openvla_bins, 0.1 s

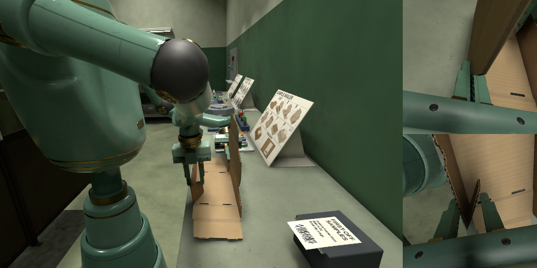R -18 145 680, 10 95 30, 99 -9 -7, 31. L 112 97 847, 0 67 -74, -100 4 3, 3. Base. Camera 419, -3 -95 -31

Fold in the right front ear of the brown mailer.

134 127 118 146 127 128 64 128 128 128 128 128 128 0 128 128 128
